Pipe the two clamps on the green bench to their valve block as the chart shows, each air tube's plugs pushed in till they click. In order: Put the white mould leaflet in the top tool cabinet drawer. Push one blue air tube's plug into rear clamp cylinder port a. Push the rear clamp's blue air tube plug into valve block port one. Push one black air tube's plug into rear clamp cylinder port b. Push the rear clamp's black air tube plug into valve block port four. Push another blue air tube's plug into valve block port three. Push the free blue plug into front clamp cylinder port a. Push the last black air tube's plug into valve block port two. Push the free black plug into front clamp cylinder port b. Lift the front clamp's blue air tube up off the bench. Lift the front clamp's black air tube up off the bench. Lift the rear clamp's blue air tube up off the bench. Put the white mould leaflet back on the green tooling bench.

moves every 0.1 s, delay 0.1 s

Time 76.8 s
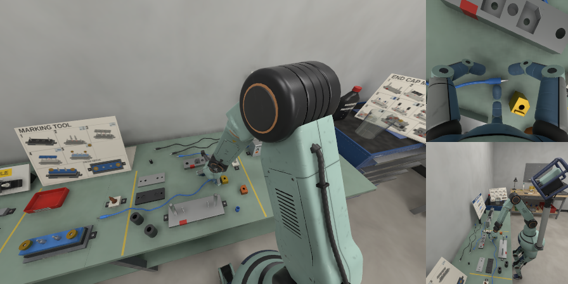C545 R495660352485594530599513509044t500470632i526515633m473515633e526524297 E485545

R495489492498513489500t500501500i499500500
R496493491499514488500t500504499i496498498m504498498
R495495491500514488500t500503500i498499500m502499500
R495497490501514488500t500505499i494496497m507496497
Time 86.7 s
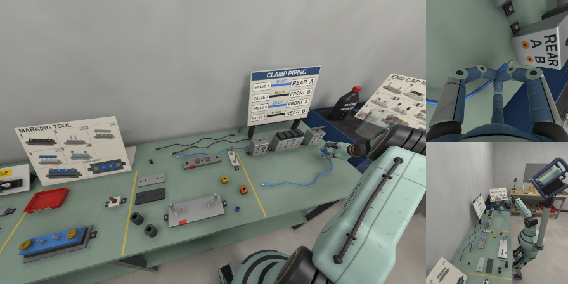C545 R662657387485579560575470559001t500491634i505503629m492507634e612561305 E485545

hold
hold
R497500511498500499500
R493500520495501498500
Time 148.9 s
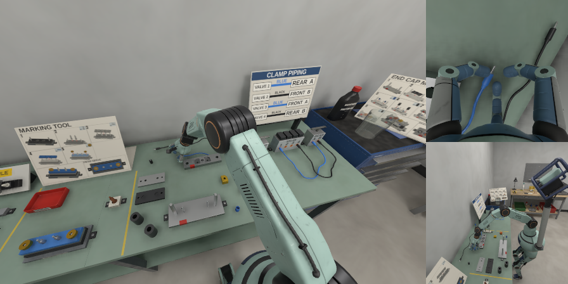C545 R448665388458589514484478596026t500479632i518511633m482511632e510555320 E485545

R496500517501493504500
R497500516501491504500
R499499516502490505500
R500499515501490505500
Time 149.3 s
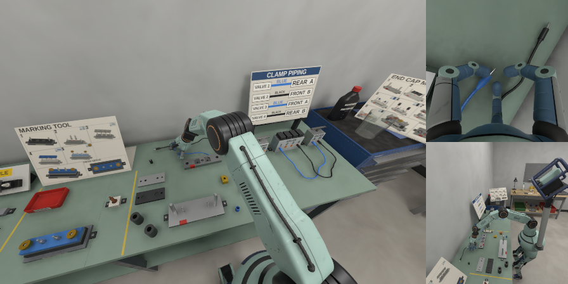C545 R446665396450586509473474593027t500479632i518511633m482511632e512564325 E485545

R500500509501493503500
hold
R500500500500500501500
hold
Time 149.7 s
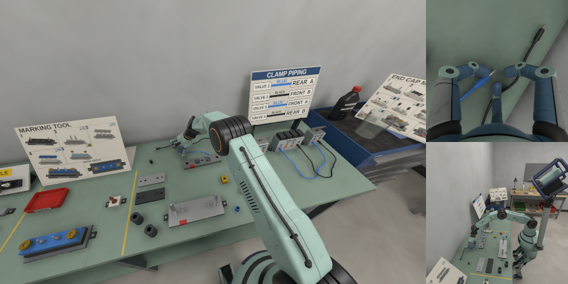C545 R446665398447585507468473591026t500479632i518511633m482511632e512567327 E485545

R500500500
hold
hold
R499500500
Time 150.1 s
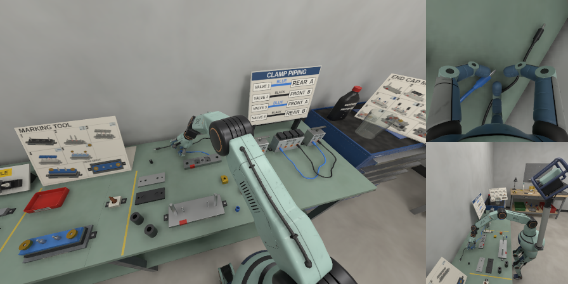C545 R446665398447584507468473591026t500479632i518511633m482511632e513567327 E485545

hold
hold
hold
R509497497500495501500
R518494494500491501500i499499500m501500500
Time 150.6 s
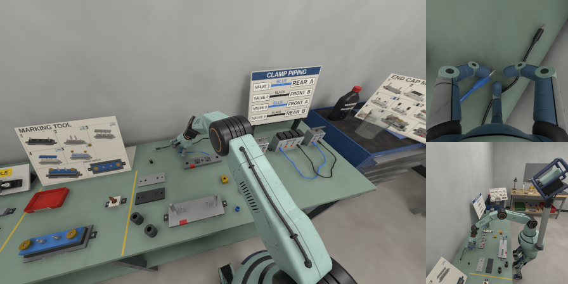C545 R446665398447584507468473591026t500479632i518511633m482511632e512567327 E485545

R520494494500491501500t500501500
R517498495500492501500
R509504497499495501500
R503508499
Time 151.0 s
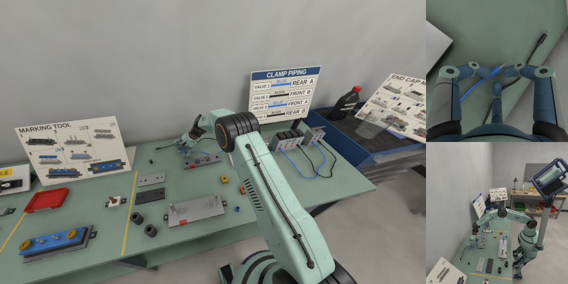C545 R453663395445583500457472586025t500480632i517510633m482511632e517564328 E485545

R500508500500499500500
R500505500
hold
hold
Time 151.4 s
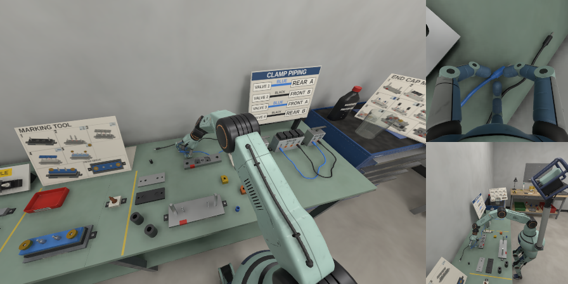C545 R454665395444583499456472585024t500480632i517510633m482511632e517566329 E485545

Rt500499501
hold
R500501500t500504501i496498500m504497500
R500502500
Rt500505500i496497500m504497500
R499503500t500505500i496497500m504497500
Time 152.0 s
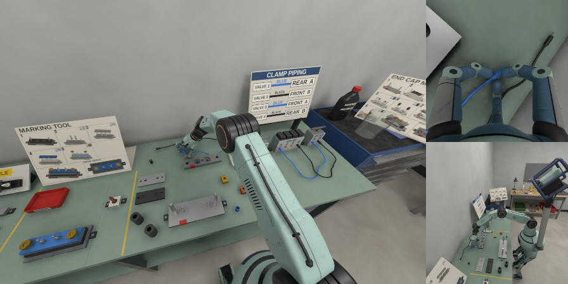C545 R454666395445583498456472585017t500483633i514508633m485508633e517566329 E485545

Rt500504500i496497500m504498500
Rt500504500i495498500m504498500
Rt500504500i499500500m501500500
R500503500t500505500
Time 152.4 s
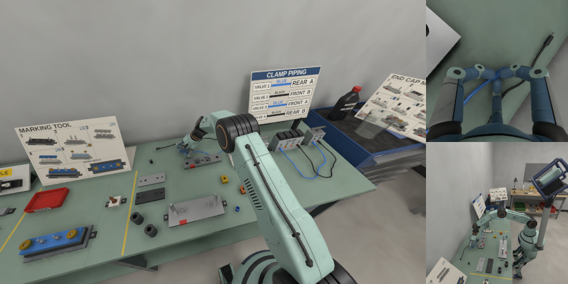C545 R454666395444583499456472585010t500489633i512507633m488507634e517566329 E485545

Rt500501499i497498498m504498497
Rt500503497i494496497m507496496
R499501500i493495497
R500496500
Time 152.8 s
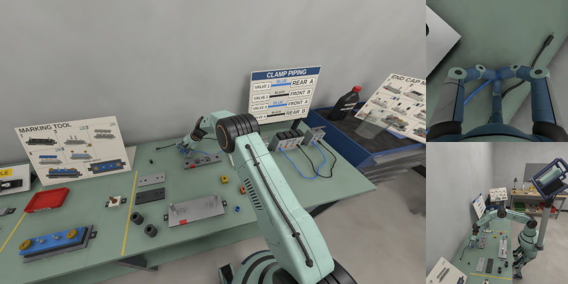C545 R454666395444583499456472585010t500489633i512507632m488507633e517566329 E485545

R500490500t500504497i494496497m508496495
R500482500i495497497
R499478500t500505496i495497497m508495494
R500485500t500506496i495497497m509494494
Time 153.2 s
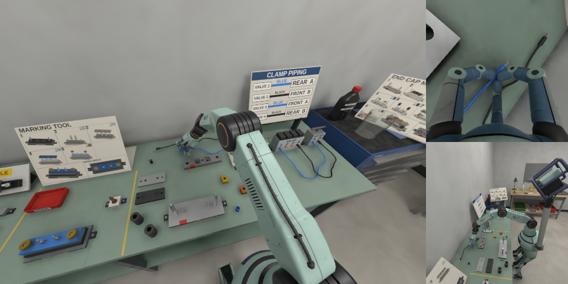C545 R454661395444583499456472585005t500489633i508504630m489507633e518564328 E485545

R500494500
Rt500506496
hold
hold
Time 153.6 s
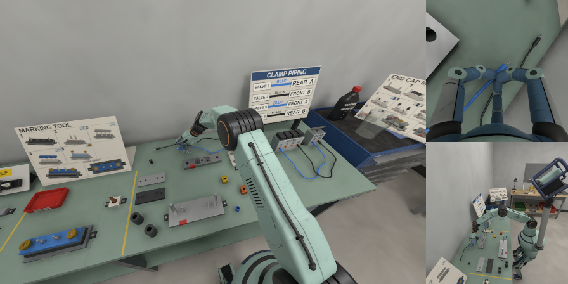C545 R454658395444583499456472585003t500490633i505503629m491506633e518561327 E485545

R505487504500505501500
R512466510500512502500
R516452514501516502500
R517448515501518502500
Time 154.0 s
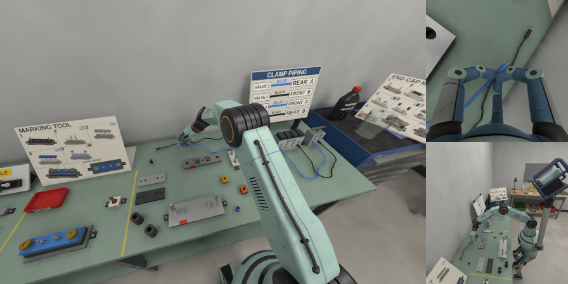C545 R458646399443582507470471591003t500490633i505503629m491506633e521552323 E485545

R517449515501518502500
R517450515501518501500t500507495i496498498m509494493
R517448516501518501500t500507496i497498499m508494494
R517448515501518502500
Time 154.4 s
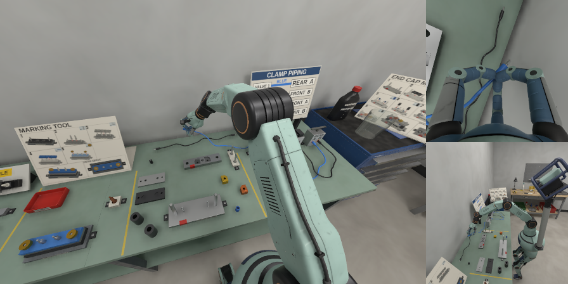C545 R464626405445581522493469595002t500490633i505503629m491507633e525542317 E485545

R517449515502518502500
R516450515502518502500i496498498m509494493
R516448515501518502500
R517448515501518502500
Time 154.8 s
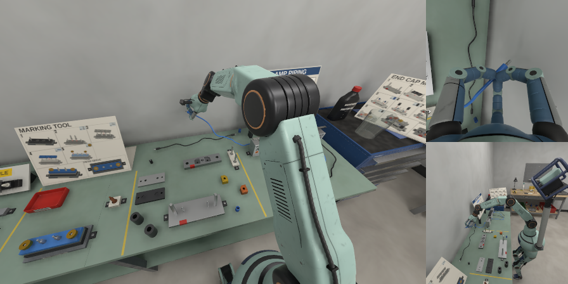C545 R473601413452578540522467592002t500490633i505503629m491507634e530531308 E485545

R516450515501518502500
R516449516502518502500
R517451514501518502500t500507495m509493493
R519453512501518502500
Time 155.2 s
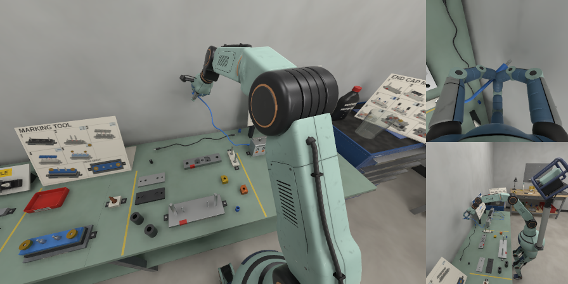C545 R479582420461576551544467584002t500490633i505503629m491507634e531529306 E485545

R523459508500518501500
R527467504499517500500i496497498
R532474499498517500500t500508494i495497497m510492491
R536481494496516500500t500509494i494496496m511492490
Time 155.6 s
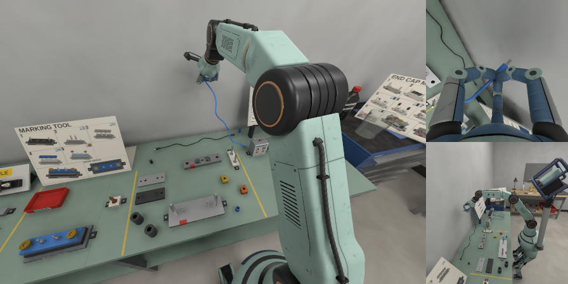C545 R492564423476577559566468568002t500490633i505503629m491507634e533526303 E485545

R541488489495516500500t500508494i495497497m511492491
R546494485494516499500t500509494i494496496m512492490
R549499481494516498500i493496496m512491490
R548502478494515498500
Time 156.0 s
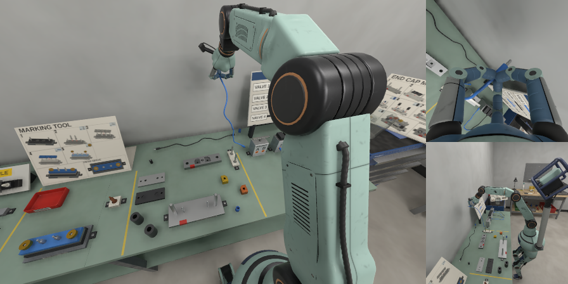C545 R512561417491581557581472552002t500490633i505503629m491507634e538521297 E485545

R547502475494515499500t500510493
R545502472494515499500
R544502468495516499500
R542502465496516499500
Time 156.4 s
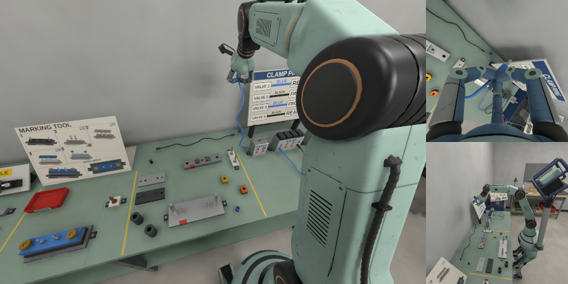C545 R532562404504586552590475535002t500490634i504503629m491507634e543515286 E485545

R537501462498515500500
R535500459498515500500
R535500457498515499500
R535500457499515499500
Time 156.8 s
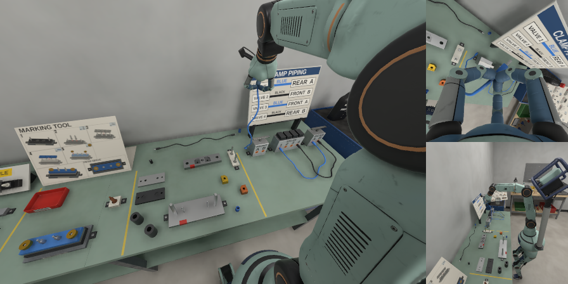C545 R547562389514586548595475517002t500490634i504503629m491507634e546510274 E485545

R536500458499515500500
R537500459499515500500
R539500463499515500500
R541500465499515500500
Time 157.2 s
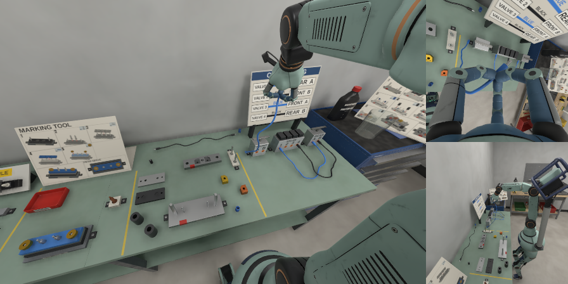C545 R565562369525587543597476493002t500490634i504503629m491507634e547506255 E485545

R544501469499514499500
R546503474499513499500
R545507482499512500500
R544513490499510500500
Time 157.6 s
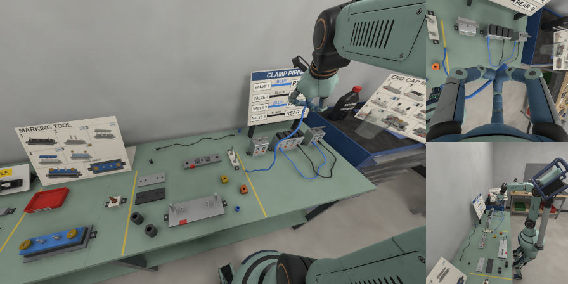C545 R582563359532587538594476476002t500490634i504503629m491507634e546506249 E485545

R542521499498507500500
R540528506498505500500
R537533512498503501500
R535537516
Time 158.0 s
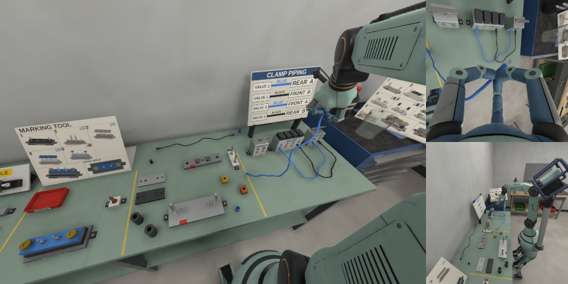C545 R600573358535588533592476467002t500490634i504503629m491507634e547506255 E485545

R533540519499500501500
R532542520499499501500
R531544520499497500500
R529546518499495500500
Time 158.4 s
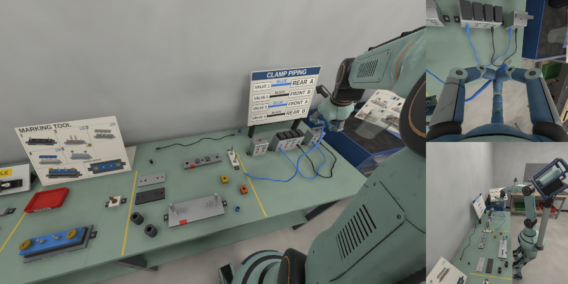C545 R616593367532589531592477469002t500490634i504503629m491507634e556510274 E485545

R526548517500494500500
R524548516501493500500
R522550514501492499500
R521552513501491499500
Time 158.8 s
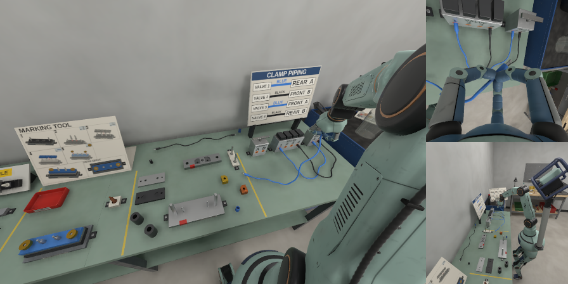C545 R626614373529590534595478478002t500490634i504503629m491507634e566516287 E485545

R519552513501490499500
R519552513501490499500
R514547511502488499500
R509540508503487499500
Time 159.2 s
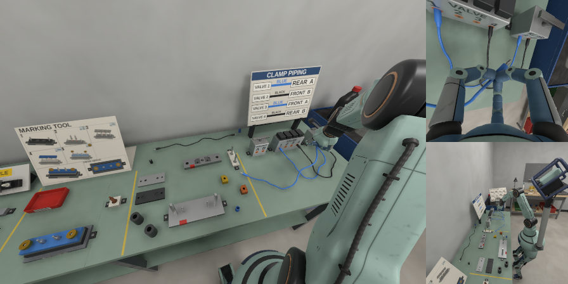C545 R633633378525589538597478490001t500490634i504503629m491507634e574524296 E485545

R504533504503485498500
R500526502503484498500
R497521501504483499500
R494518500504482500500t500509494i494496497m511492491
